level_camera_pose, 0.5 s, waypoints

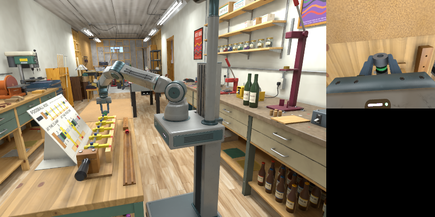R -477 384 1427, 0 100 0, 98 0 20, 37. Base. Camera 457, -1 25 97, 100 3 0
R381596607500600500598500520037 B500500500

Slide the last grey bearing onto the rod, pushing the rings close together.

R384596592500600500598500520027
